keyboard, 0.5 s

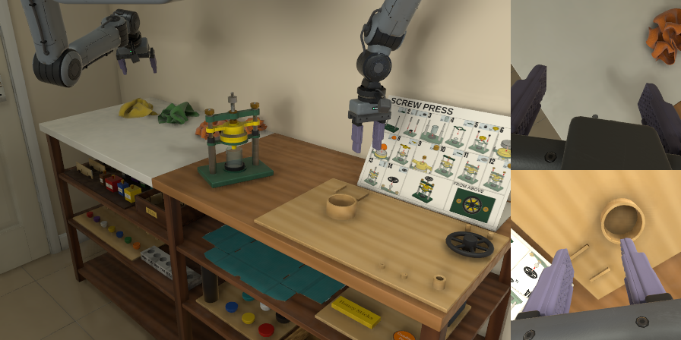R 281 433 1133, 0 100 0, -95 0 -31, 48. L -414 328 1654, -2 83 56, 100 -3 7, 94. Base. Camera 648, -1 40 92, 100 2 0

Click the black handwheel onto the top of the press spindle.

R> d87 f40 s69 e1
